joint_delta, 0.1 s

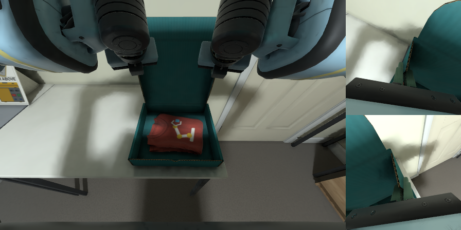R joints 137 31 -83 111 60 -103 90, 588 -141 236, 67 -20 -71, -28 -96 1, 4. L joints 142 26 -87 108 62 -101 93, 591 117 243, 68 21 -70, 29 -96 0, 4. Torso joints 276. Base. Head 0 49. Camera 231 0 424, 66 0 -75, 0 -100 0

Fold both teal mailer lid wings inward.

R510490486491506494522503 L500489498490501487516503 B500500500
